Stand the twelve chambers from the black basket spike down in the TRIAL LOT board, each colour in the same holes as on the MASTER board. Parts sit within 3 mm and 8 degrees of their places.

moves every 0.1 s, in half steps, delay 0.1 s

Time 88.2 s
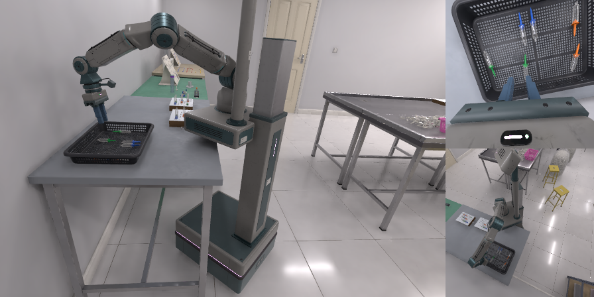C525 R376596495518598499495500400026e446504486

R498526491
R500512500
hold
hold
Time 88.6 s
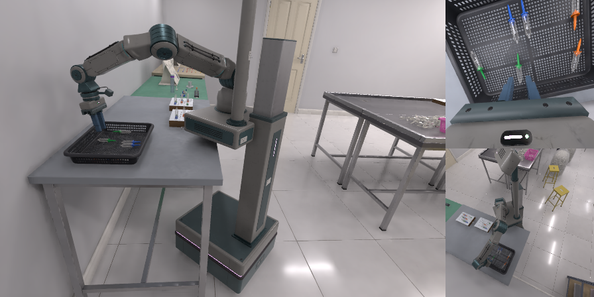C525 R376601493517599499494500400026e446507485

R500500502
hold
hold
hold
R500516500
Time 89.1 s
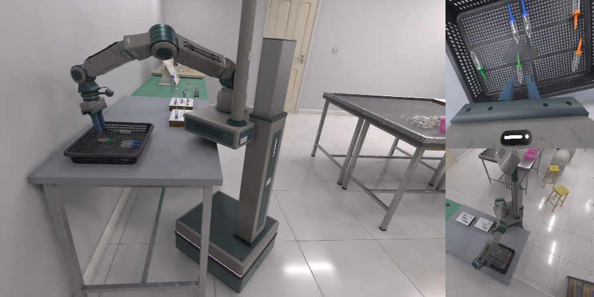C525 R376601493517599499494500400026e446507485

R500534502
R500546502
R500548502
R500542500
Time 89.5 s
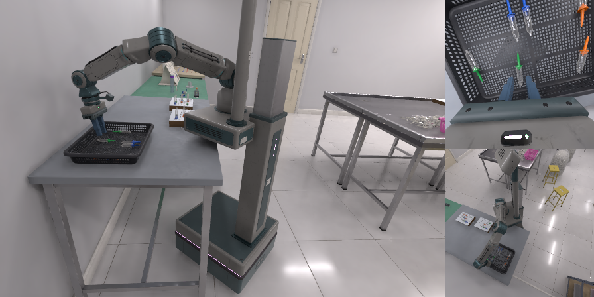C525 R376608493517598499494500400026e444512485

R500530500
R500516500
hold
hold
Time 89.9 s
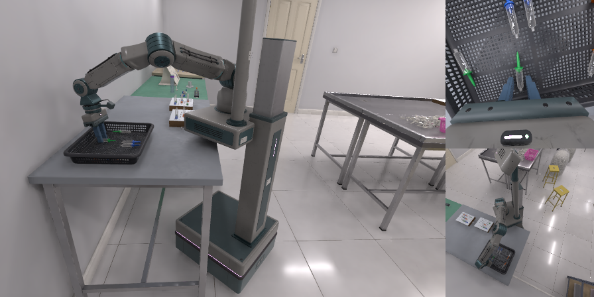C525 R376614493517599499494500400026e443514485

R502498500500500500484
hold
hold
hold
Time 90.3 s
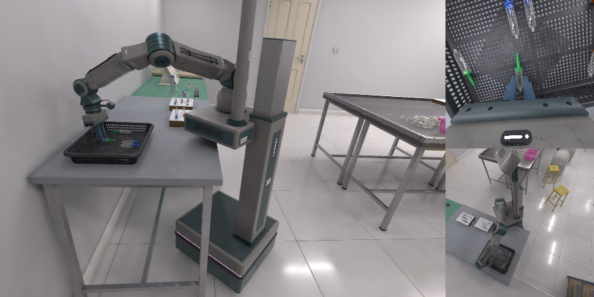C525 R376614493517599499494500400013e443514485

hold
R500500500500500500497
R500500500500500500497
R500500502500500500505
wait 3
R500486500
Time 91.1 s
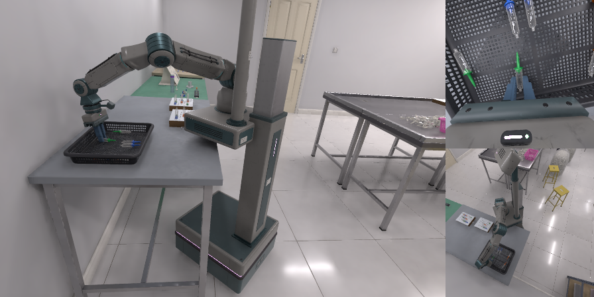C525 R376614493517599499494500400013e443514485

R504470501
R522460512
R542460523e530454487
R551478527
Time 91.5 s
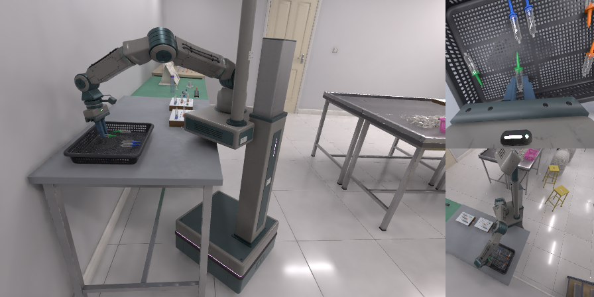C525 R380607496517599499494500400013e447507484

R551502525500500498500
R535524517
R516536508
R505536503
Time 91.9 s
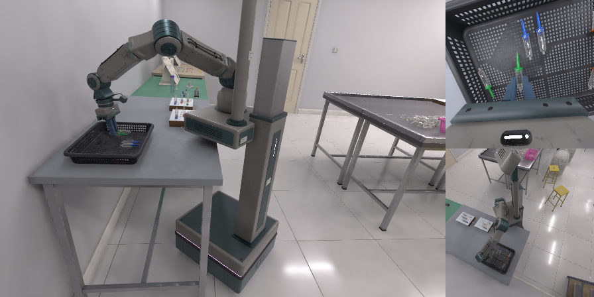C525 R387610499517598499494500400013e449505482

R501528502
R500514500
hold
hold
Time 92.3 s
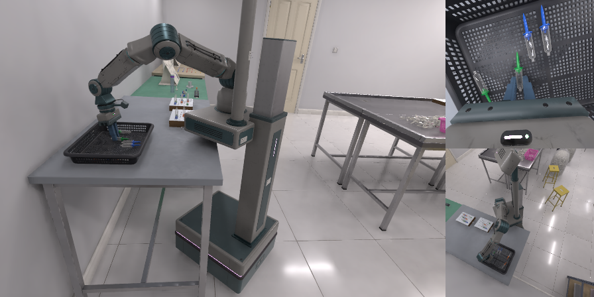C525 R388614499518598499494500400013e448507482

hold
R500500500500500500515
R500500500500500500510
hold
hold
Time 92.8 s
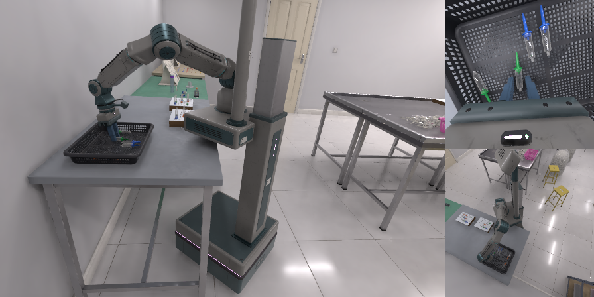C525 R387614499518598499494500400023e448507482

hold
R500498500500500494500
R500498500499500487500
R500498502498500475500
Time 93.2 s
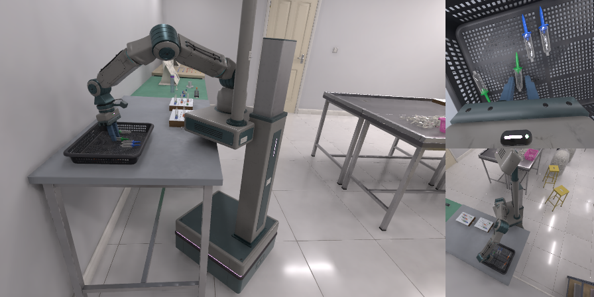C525 R387614499522598499494500400023e447508483

R501496502499500465500
R500498502497500462500
R500498500497500464500
R500496502499500473500e468552527
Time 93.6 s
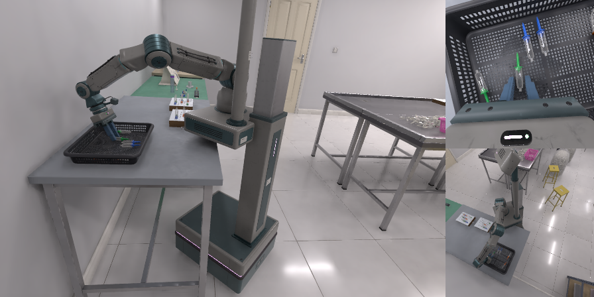C525 R387613499546589497494500400023e437518491

R501498502500500484500
hold
R500498500499500498500e498510500
hold
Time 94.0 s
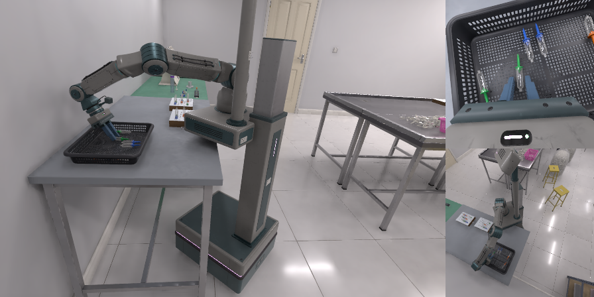C525 R388613499553585497494500400023e435524492

hold
hold
hold
R502502500
R502502499500500500487
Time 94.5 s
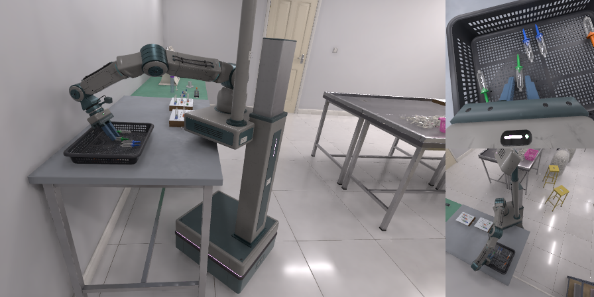C525 R388613499553585497494500400023e435524492

R502500499
hold
hold
hold
R500500500500500500497
R500500500500500500505
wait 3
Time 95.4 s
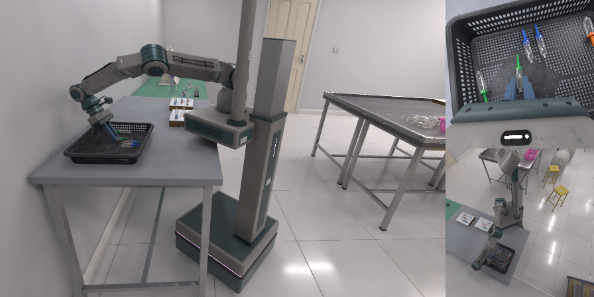C525 R388613499553585497494500400013e435524492

hold
R500484500
R502462500
R502434500
R504418501
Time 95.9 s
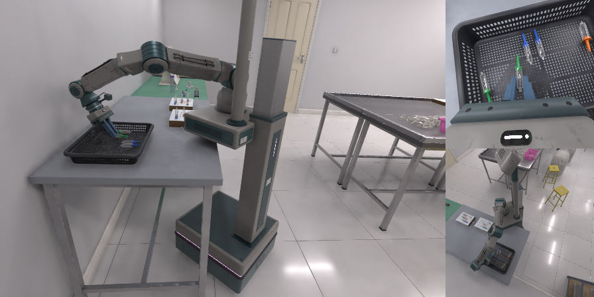C525 R388606499553585497494500400013e437519492

R504426501
R504450501
R502476500
R500492500
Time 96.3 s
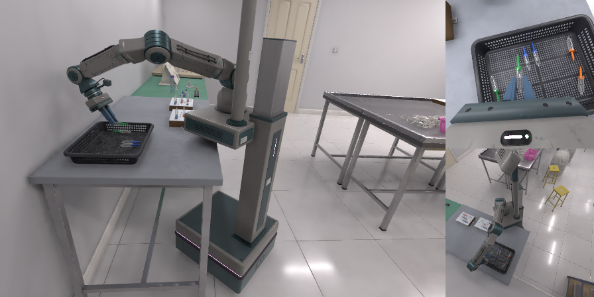C525 R388594499553585497494500400013e439512492

hold
hold
R507494514498498500500e504492499
R516486533494496500500e508478500
